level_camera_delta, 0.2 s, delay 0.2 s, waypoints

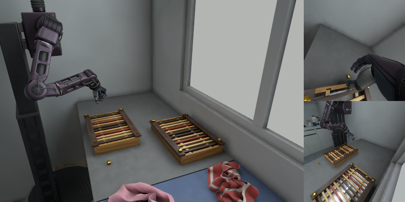R -323 479 1174, 0 100 -1, 24 1 97, 28, tips 13 19 105, 20 59 105, 5 60 105, -8 34 56, -18 33 50. Base. Camera 614, 0 38 92, 100 1 0

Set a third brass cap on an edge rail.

R550540550500500500501t500500500i500500500m500501500r500500500l500500500
